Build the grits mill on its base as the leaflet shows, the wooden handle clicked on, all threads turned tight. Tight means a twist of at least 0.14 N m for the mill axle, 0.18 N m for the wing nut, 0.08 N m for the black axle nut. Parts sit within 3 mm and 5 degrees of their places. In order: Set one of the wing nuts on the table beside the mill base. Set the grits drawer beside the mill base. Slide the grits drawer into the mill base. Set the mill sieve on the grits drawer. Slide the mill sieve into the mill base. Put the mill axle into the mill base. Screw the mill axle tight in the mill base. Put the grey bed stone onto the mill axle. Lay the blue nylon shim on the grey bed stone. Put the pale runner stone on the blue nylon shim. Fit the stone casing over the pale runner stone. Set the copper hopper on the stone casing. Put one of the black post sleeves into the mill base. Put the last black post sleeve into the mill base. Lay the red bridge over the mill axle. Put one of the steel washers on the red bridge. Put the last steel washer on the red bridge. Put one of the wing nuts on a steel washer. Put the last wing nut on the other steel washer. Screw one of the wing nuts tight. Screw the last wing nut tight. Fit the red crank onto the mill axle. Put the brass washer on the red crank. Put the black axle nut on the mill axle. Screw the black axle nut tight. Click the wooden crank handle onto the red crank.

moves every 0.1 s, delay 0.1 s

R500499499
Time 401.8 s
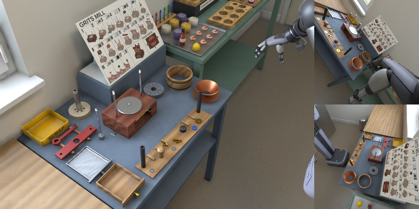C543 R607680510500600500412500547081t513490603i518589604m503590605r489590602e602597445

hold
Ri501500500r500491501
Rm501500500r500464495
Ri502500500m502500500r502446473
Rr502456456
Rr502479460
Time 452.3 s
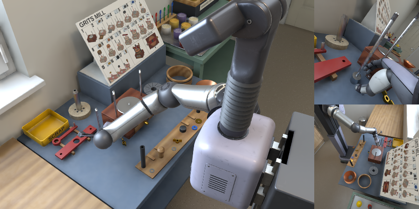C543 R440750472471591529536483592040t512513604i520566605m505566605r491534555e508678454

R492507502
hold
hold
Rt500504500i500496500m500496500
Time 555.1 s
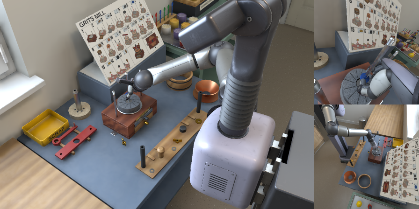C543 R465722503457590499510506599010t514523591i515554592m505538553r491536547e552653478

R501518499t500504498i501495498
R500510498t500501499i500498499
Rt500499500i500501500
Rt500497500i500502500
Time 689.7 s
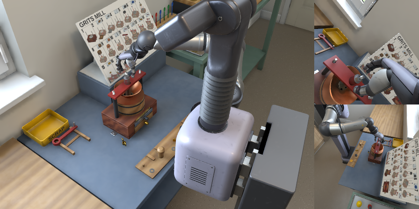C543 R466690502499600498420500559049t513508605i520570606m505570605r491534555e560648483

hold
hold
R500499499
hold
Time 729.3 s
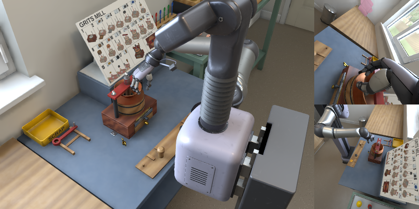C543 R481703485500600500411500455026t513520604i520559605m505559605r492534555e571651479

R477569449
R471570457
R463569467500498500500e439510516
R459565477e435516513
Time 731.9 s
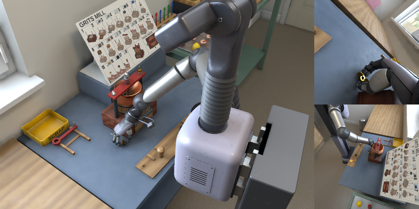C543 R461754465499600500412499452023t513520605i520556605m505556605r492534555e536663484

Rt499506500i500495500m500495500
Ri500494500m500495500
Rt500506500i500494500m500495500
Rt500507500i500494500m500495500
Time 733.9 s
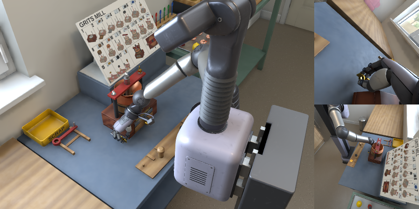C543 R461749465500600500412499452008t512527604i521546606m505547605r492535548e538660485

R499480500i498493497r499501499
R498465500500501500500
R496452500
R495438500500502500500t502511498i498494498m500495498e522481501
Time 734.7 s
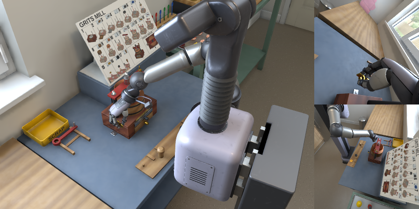C543 R458724466499600500411499454008t513526605i520546606m505547605r491536547e547652485

R488434524500503501500t501512496i498493497
R488446536500503502500
R489456542500503502500
R493468540t502512497
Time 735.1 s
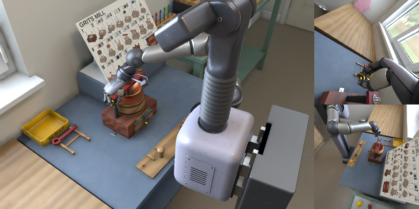C543 R455702472497600501410498457008t512526605i520546605m505547605r491536547e549647485

R496480533500502501500
R498494522
R499505513
hold
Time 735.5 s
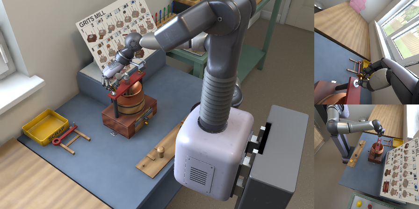C543 R453694483496600500409496459008t512526605i520546605m505547605r491536547e548646485

R500506502
hold
Rt503513496m500494497
hold
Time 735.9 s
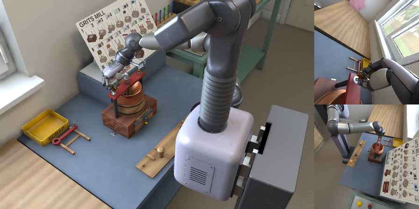C543 R453696485496600500409496459008t512526605i520546605m505547605r491536547e548646485

hold
hold
R499500498503500499500
R499501498505500498500
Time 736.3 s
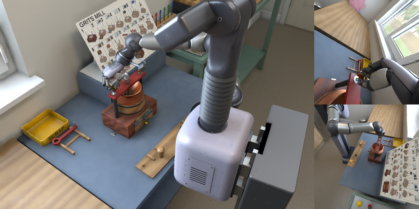C543 R453696485496600500409496459008t513526605i520546605m505547605r491536547e548646485

R498503498505500497500
R499504499503500498500
R499505499
R500506499
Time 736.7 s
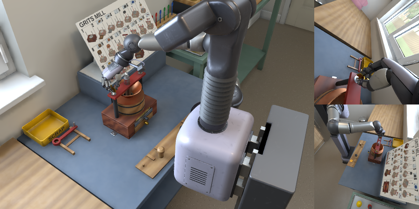C543 R453697485498600505409500459008t513526605i520546605m505547605r491536547e547646485

R500506499
R500506499
R500504499
hold
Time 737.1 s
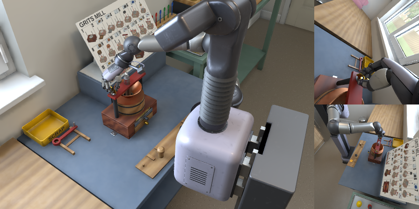C543 R453699485498600505409500459008t513526605i520546605m505547605r491536547e546646485

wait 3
Rt501507498i499497499m500497498
Rt501500500i500499500m500499500
Rt500498500i500502500m500502500
Rt500497500i500503500m500503500
Rt500497500i500504500m500504500
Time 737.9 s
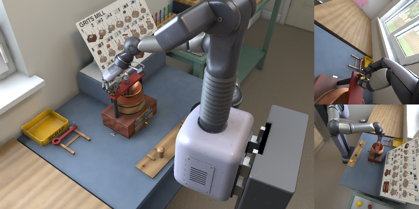C543 R453700485498600505409500459011t513524605i520548606m505549605r491536547e546646485

Rt500494500i500509500m500509500r500499502
Rt500497500m500507500r500499504
Rt500499500r500499504
Rr501499505
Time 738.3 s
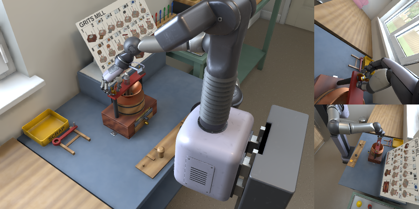C543 R453700485498600505409501459024t513520605i520556605m506557605r491535550e546646485

Rr501499504
R500494499r500499504
R500486498
R500478498
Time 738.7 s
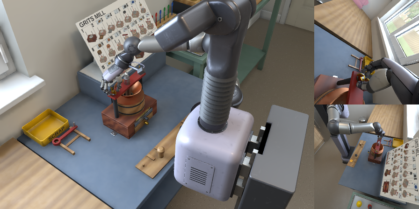C543 R453700485498600505409501459024t513521605i520557606m506557605r492534555e546646485

R500474498
R500478499
R500486499
R500493499
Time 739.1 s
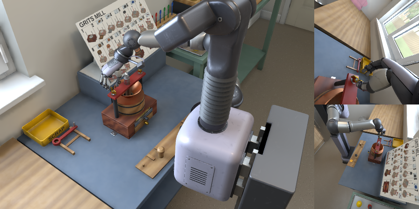C543 R453693485498600505409500459024t513521605i520557606m506557605r491534555e547645485

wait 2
R500499499
Rt500501499
Rt513507499i500508501m500504501r500500501
Rt533521493i502529498m500522504r500499513
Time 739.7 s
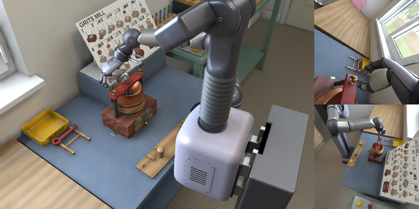C543 R453692485498600505409500459024t513521605i520557606m506557605r491534555e547644485

Rt542537481i502550487m499548497r498521540
Rt531548468i502551477m498559485r495564540
Rt503550462i500531482m498549477r494583516
Rt491533474i500514488r496570487
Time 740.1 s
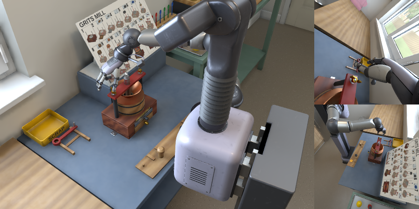C543 R453692485498600505409500459037t557553589i522603596m505601605r489551595e547644485

Rt492514489i500506494m500507494r499528487
Rt497500500i497495505m500493506r500507494
Rt498488508i492468520m499460518r500484509
Rt490477511i492441523m500424503r503442510
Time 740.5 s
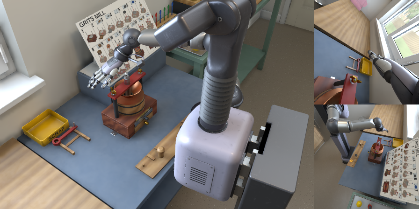C543 R453692485498600505409500459024t551584565i522617585m504625590r486616587e547644485

Rt480467507i496435513m501422470r506421482
Rt473464496i500449501m502450461r506437462
Rt478473493i501476497r504472460
Rt488485495i499494499
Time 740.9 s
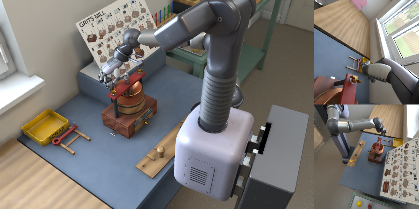C543 R453692485498600505409500459000t532554574i514550607m504539575r491538577e547644485

Ri499500500m500499495
R500499499500499500500t497497498i500497499m500500495r500500497
R502499500499495502500t498498499
R504499502497490503500
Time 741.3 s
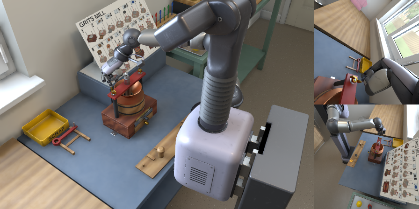C543 R453692485498600505409500459000t519539568i514543605m505536564r492534557e547644485

R507499505494482505500
R509499507492475506500e496508501
R510499508490472507500e492509501
R509500507490473507500
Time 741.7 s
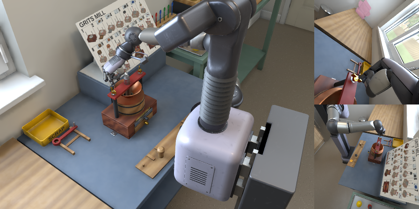C543 R454691486494600499416494446000t518537568i514540604m505537562r492534556e547645485

R506504505492480506500
R503508503495487504500
R502508501
R501505499
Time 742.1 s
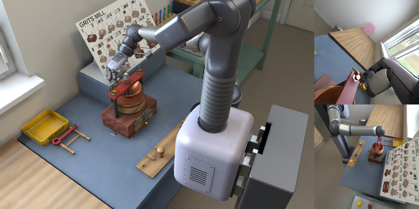C543 R456692488488599488433483428000t518537568i514540604m505537562r492534556e543648486

hold
hold
R500500499
hold
R500503499
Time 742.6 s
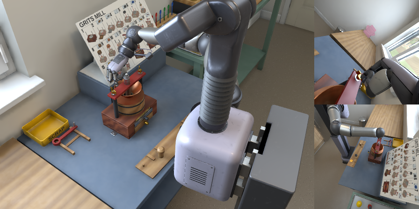C543 R457694488488598487434482427000t518537568i514540604m505537562r492534556e543648486

R500508499
R500512498501499500500
R500513498
R501511496
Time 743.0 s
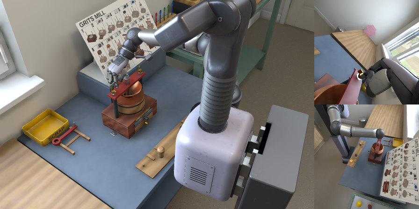C543 R457697488488598487435483426000t518537568i514540604m505537562r492534556e543649486

R502507492500500500500
R501503486
R497501480
R489499480
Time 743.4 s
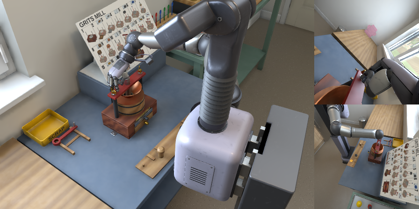C543 R457699486488598487435483426000t518537568i514540604m505537562r492534556e543649486

R481499485
R476499494i500500501
R476500506
R483500516i499503501
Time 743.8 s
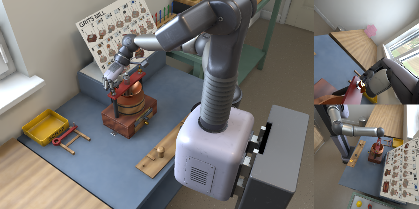C543 R452699482489598487435483426000t518537568i515537603m505537562r492534556e540649486

R494500523i499503501
R506500524i499503501
R517500519i499503501
R524500508
